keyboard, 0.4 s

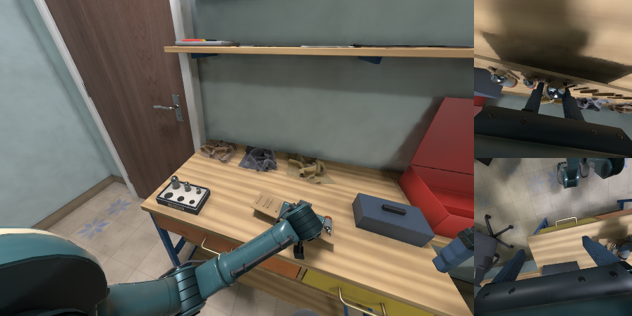R 411 313 115, 0 100 0, -94 0 34, 110. L 208 471 357, 30 71 64, -88 -4 47, 35. Base. Head 20 34. Camera 1311, 0 57 83, 100 0 0

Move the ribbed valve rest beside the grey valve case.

L> a42 r19 w8 i5 e10 j10 x3
